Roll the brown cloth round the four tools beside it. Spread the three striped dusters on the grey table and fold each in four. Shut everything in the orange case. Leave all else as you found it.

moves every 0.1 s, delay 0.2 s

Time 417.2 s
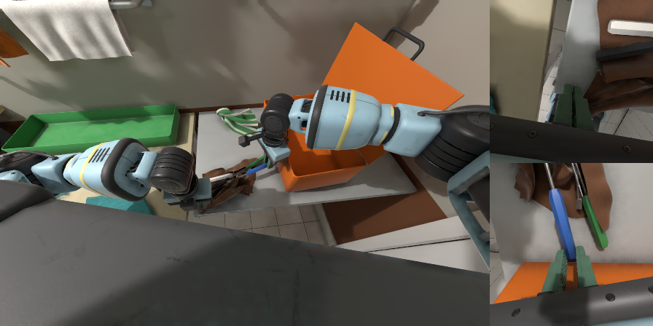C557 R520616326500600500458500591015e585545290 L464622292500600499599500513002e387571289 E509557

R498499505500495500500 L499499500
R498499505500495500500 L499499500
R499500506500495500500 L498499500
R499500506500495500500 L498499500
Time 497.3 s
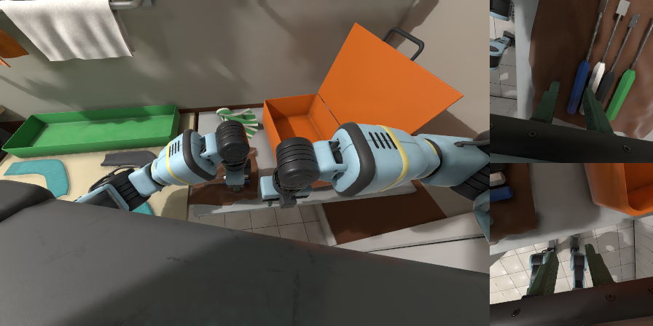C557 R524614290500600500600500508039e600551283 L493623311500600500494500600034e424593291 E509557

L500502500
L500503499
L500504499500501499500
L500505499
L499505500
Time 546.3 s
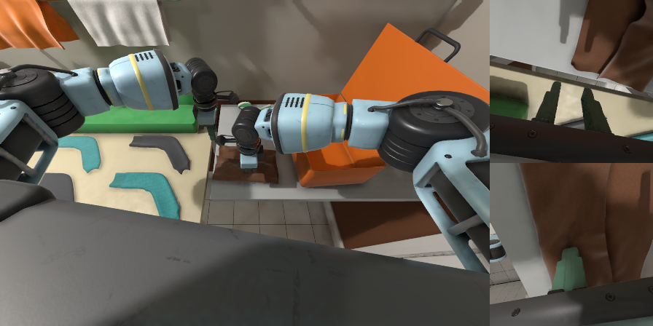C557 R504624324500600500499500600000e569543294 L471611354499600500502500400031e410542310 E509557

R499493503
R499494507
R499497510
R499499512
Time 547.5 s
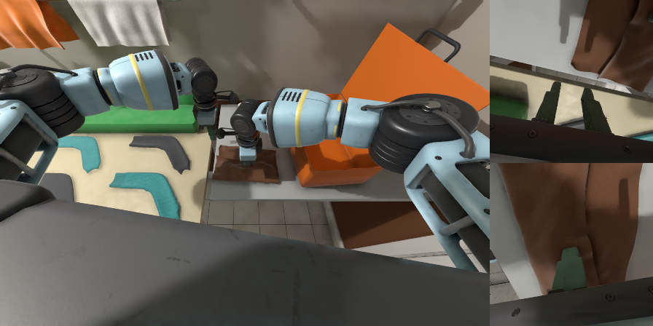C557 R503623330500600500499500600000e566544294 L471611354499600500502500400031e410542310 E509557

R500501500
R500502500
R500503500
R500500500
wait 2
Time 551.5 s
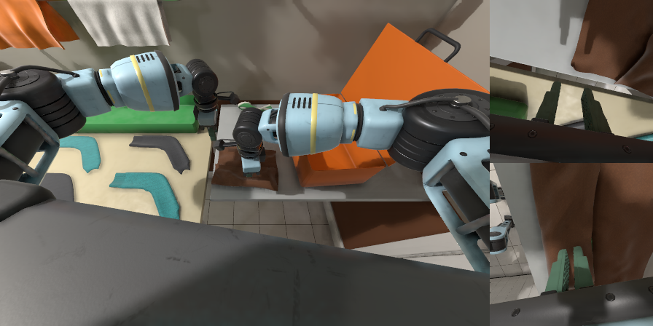C557 R505620320500600500491500600013e573541294 L471612354499600500502500400031e410543311 E509557

R519491522500504497505 L504504501
R520492522500503497500e502493500 L504504500
R520493522500503497505 L504504500500500499500
R519497521500502497500 L504505500
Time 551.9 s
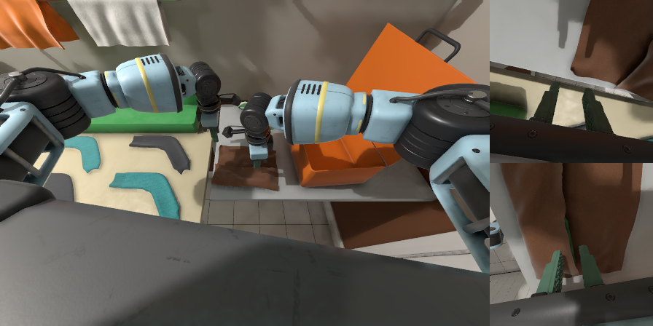C557 R513616329505600500496500600024e574539293 L473613354499600500502500400034e412544311 E509557

R518501520500501497505 L503506500
R517504519500501497500 L503506500
R517506519500501497504 L503506500501500500503
R516506518500500497500 L503506500
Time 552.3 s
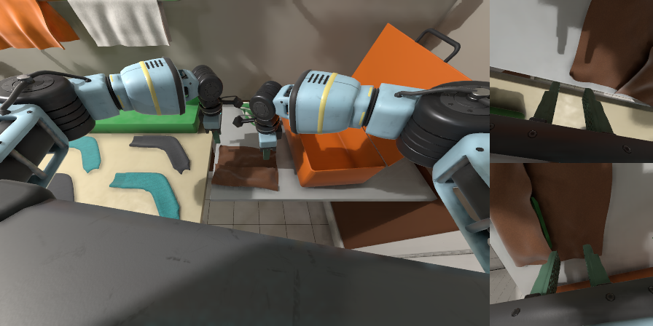C557 R521616339509600500498500600034e574539293 L474616354500600500502500400034e413545311 E509557

R516506517500500497500 L503506500
R512504513501500498500 L502504500
R508503508501500498500 L501503500
R504502504
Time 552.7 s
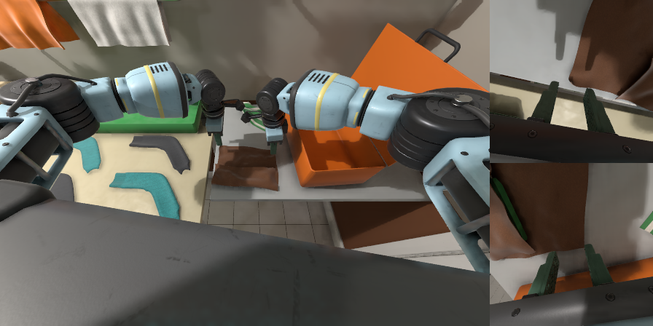C557 R528618346513599500498500600038e572542294 L476618354500600500502500400037e414547311 E509557

R501501501500500500503
hold
hold
hold
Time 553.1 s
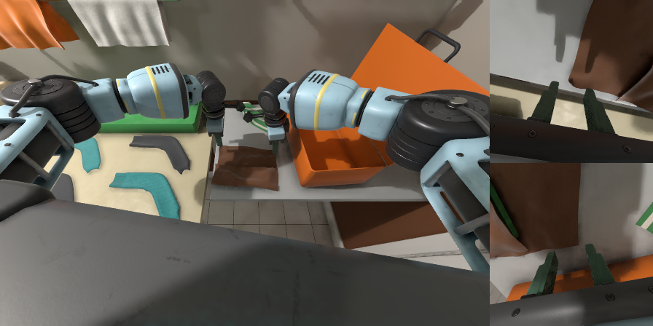C557 R529619347514599500498500600041e572542294 L476618354500600500502500400037e414547311 E509557

hold
R500502499 L500503500
R500505497 L501506500499500500497
R500509494e503500499 L501509500
R500511492500500501500 L501511500
R501511493 L501511500
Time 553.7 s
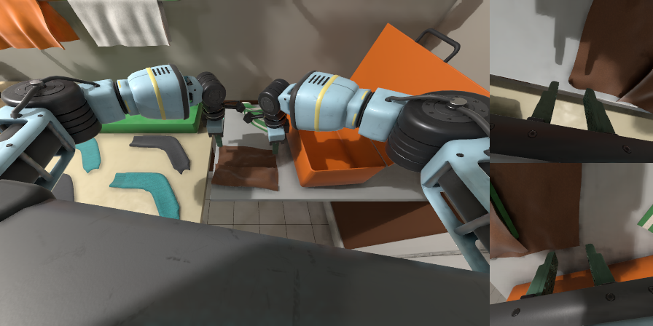C557 R529620346513599500498500600041e572542294 L476620354500600500502500400034e415548311 E509557

R501511494 L501511500500501500500
R501509497 L501510500
R500507499 L500508500
R500505500 L500505501
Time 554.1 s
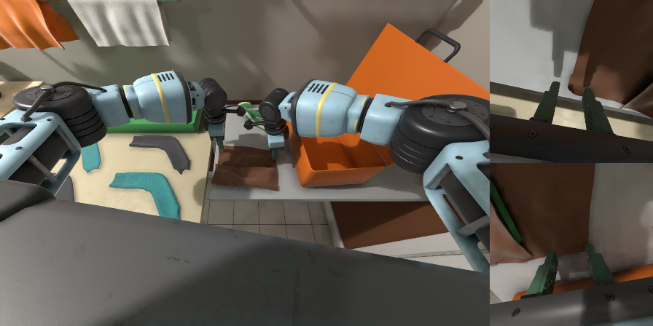C557 R529625343513599500498500600041e574544293 L476625354500600499501499400034e416551311 E509557

R500504500 L500504500
L500502500
hold
hold
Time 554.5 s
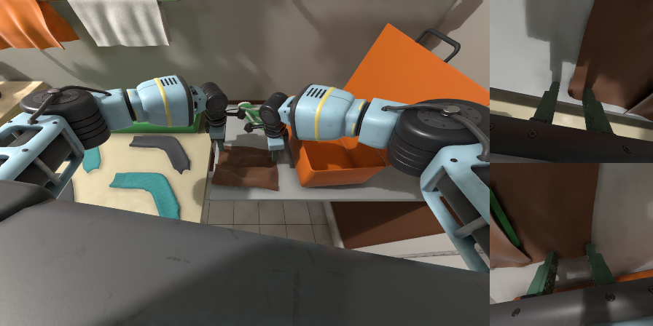C557 R529627343513599500498500600041e574545293 L477627354500600499501499400034e417552311 E509557

R500500500 L500501500
R500502500 L500502500
R500503500 L500503500
R501503500 L500503500
R501503500 L500503500
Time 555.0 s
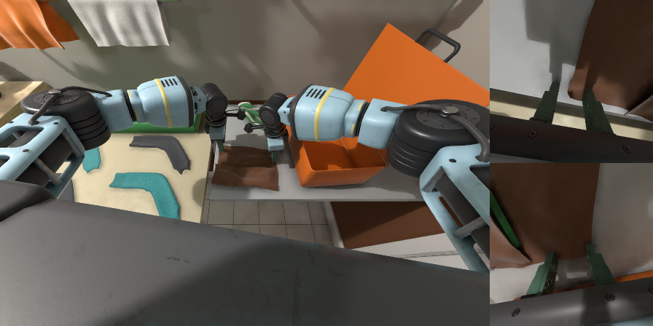C557 R529627343512599500498500600041e574546293 L476628354500600500501500400034e417552311 E509557

R501504500 L500503500
R501504500500500500494 L500503499500500500494
R501504499
R501504498500500500493 L500503499500500500495
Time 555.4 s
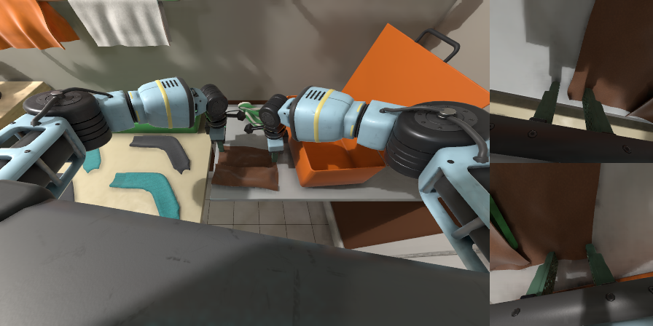C557 R529628343512599500498500600040e574546293 L476628355500600500501500400033e417552311 E509557

R501503497 L500503498
R501503497500500499494 L500503498500500500493
hold
R500503498499500500494 L499503499500500501496
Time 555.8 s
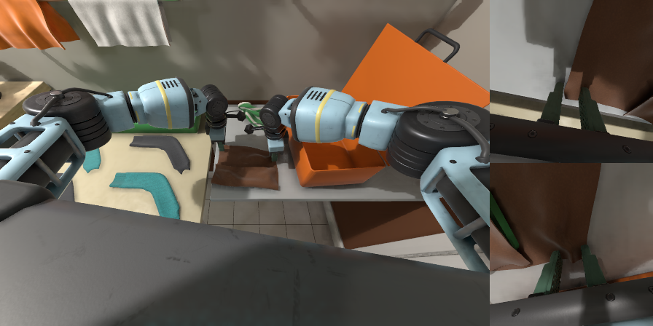C557 R529628342512599501498499600023e575546293 L477628354500600500501500400018e417552311 E509557

R500503497 L499503498
R500503497500500500494 L499503498500499500496
R500503497 L499503498
R500503497500500500496 L500503498500500500497
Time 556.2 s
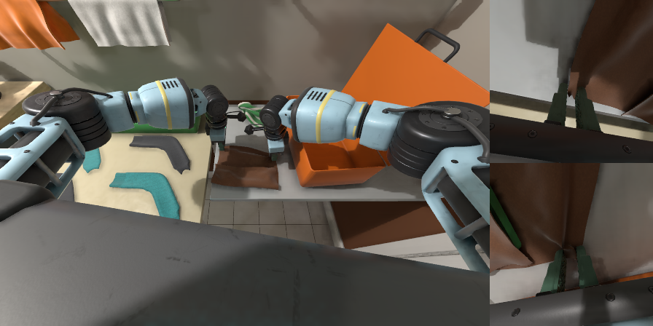C557 R529628341512599500498500600012e575546293 L477628353500600500501500400009e416552311 E509557

L500503498
R501503498 L499503498500500500495
R501503497 L499503498
R501503497499500499500
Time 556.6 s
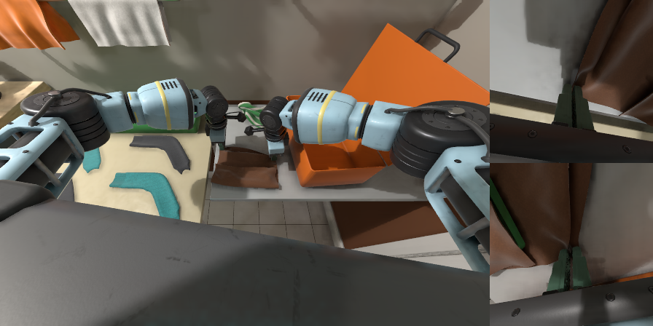C557 R529628341512599501498499600006e576546293 L477628353500600500502500400002e416552311 E509557

hold
hold
hold
hold
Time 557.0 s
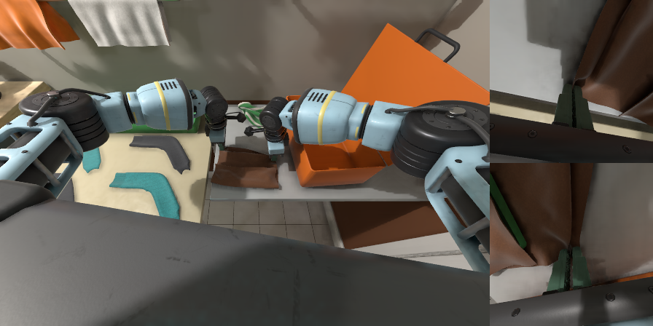C557 R529628340512599501498499600006e576546293 L477628352501600500502500400002e416552311 E509557

R501502499 L499502499
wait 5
R501500499 L499499499
R501498499 L499497498
R500496499500500500495 L500496499
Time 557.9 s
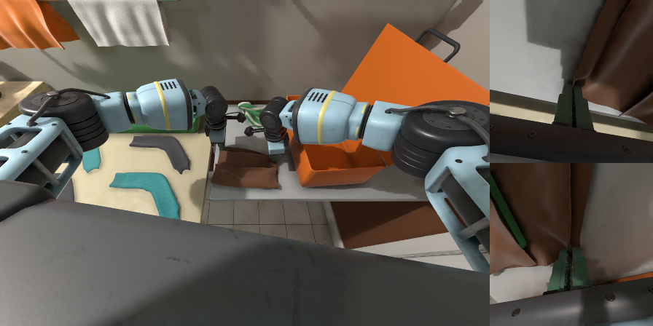C557 R529628340512599501498500600005e576545293 L477628352500600500502500400002e415552311 E509557

R500495499 L500495499
hold
hold
hold
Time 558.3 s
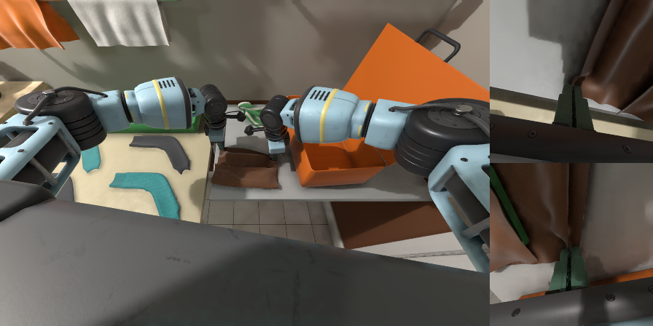C557 R529626339512599501498500600003e577544293 L476626351500600500502500400002e415551311 E509557

R500499499501500500500 L500497499501500500500
R499496499502500500500 L500494498502500500500
R500493498504500500500 L500489496504500501500
R500491497506500500500 L500486494506500501500
R500490496508500500500 L500484492509500500500
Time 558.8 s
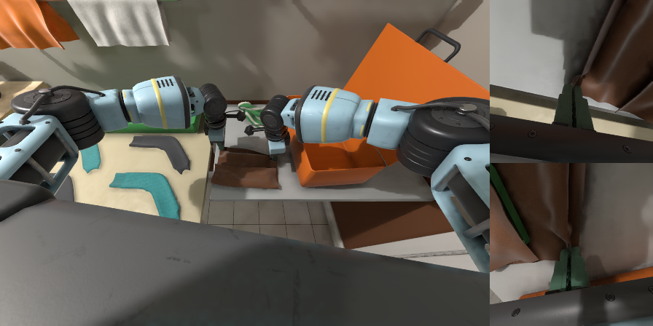C557 R529625339512599503498498600003e578543292 L476625351500600502502502400002e413550310 E509557

R499490495510499500500 L499485490510500500500
R499490494512499500500 L499486489511500500500
R500490494513500500500 L500486488512500500500
R500491494513500500500e510487497 L500487486513500501500
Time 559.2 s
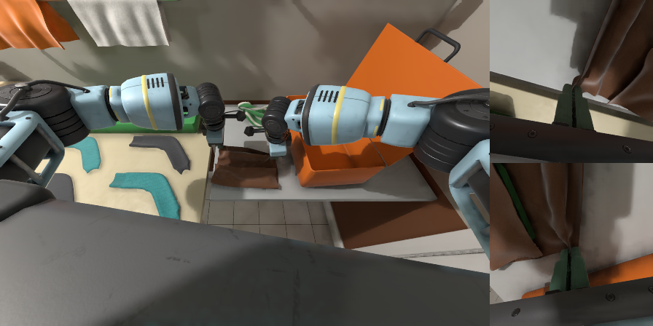C557 R529621337512598516498484599003e584538291 L476618347500599516502516401002e407546309 E509557

R499491493513500500500 L499489486513500501500
R499492492514500501500 L499492486513500501500
R500495492514500500500 L499494485513500500500e495497498
R499497492513500500500 L500497483513500500500
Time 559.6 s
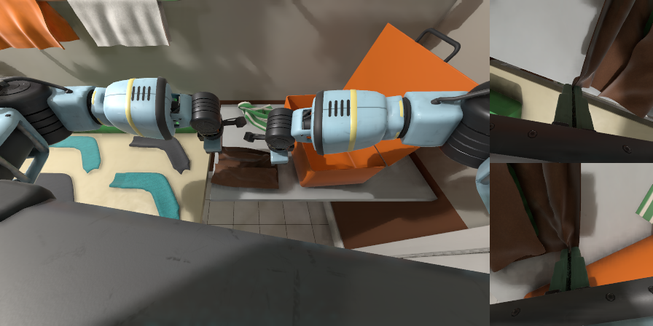C557 R528617333511593535498466594003e588534290 L476613341499594534502534406002e403544308 E509557

R499498491513500500500 L500498483513500501500
R499499491513500500500 L499499483513500501500
R499499491513500500500 L500500482513500500500
R500500491512500500500 L500502482512500500500
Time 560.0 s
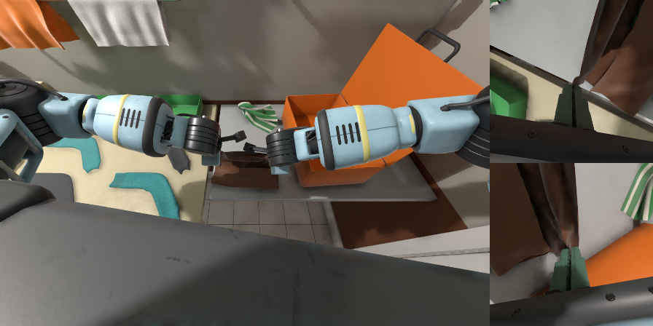C557 R528616329511585552498448585003e589534289 L476611334499585552501552415002e403546307 E509557

R499501491512500501500 L500503483511500501500
R499503492511500501500 L499505484511500501500
R499504493511500500500 L499507484511500500500
R499504492511500500500 L499508483510500500500
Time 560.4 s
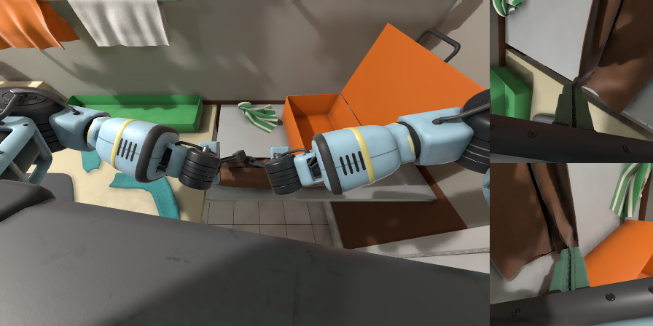C557 R528616325510574566498434575003e589538290 L476612326498575566501566425002e405551308 E509557

R499504492511500500500e492510502 L499508484510500500500
R499505493509500500500 L500509484510500500500
R499505494508500500500 L500510484509500500500
R499505495507500500500 L500511485507500501500e514516501
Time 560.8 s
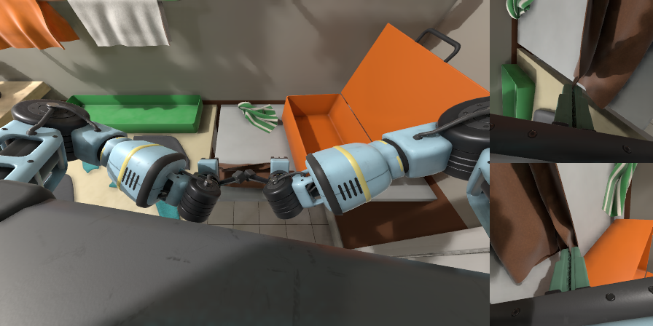C557 R528618322510563577498423564003e586543290 L476615319499564577501577436002e410559308 E509557

R499504495506500500500 L499510487506500501500e513513500
R499502497505500500500 L499508491504500500500e509510499
R500501498 L500505494502500500500
R500502499501500500500 L500503497501500500500
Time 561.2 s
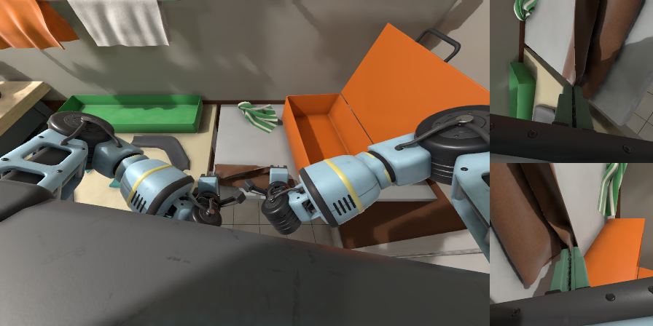C557 R527619320510555583499417556003e584547291 L475619313499555583501583445002e415564307 E509557

L500501499
hold
hold
hold
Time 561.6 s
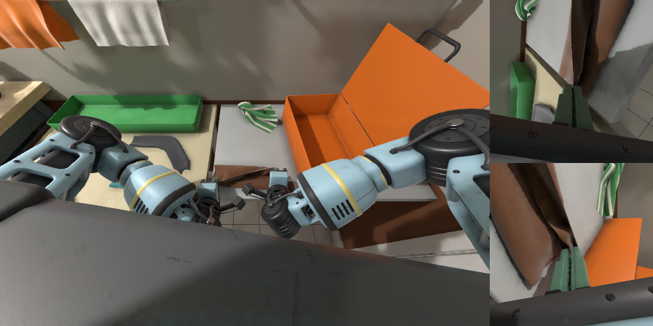C557 R527620320510554584499416554003e584548291 L475620312499554584501584446002e416565307 E509557

hold
hold
hold
R500499498 L500499499
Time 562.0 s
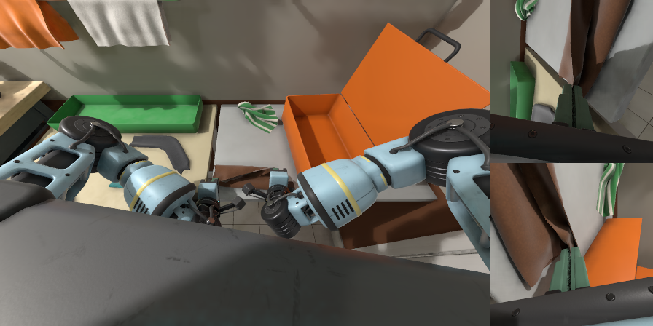C557 R527620320510554583499416555003e584548291 L475620312499555584501584445002e416565307 E509557

R500498497 L500497498
R500497495501501500500 L500495497
R500496494 L500494496501500500500
R499496493 L501494496e509493505
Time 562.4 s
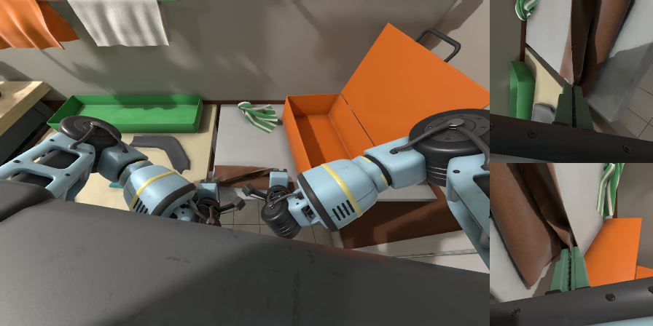C557 R527619319510554584499416554003e583548291 L475619311499555584501584445002e416565307 E509557

R499496493 L502494495e518483510
R499497493 L503495494500500500500e531470515
R499497493 L500495494e540461516
R500497493 L498495496500499501500e531469511
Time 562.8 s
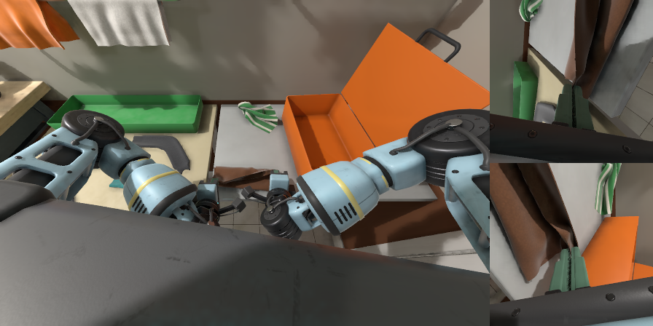C557 R527617316510554584499416554003e583548291 L476617310499554584501584446002e424558311 E509557

R499497493 L498496496e517485504
R499498494 L499497496e511492502
R499499495 L500499497e509495501
Le506496501
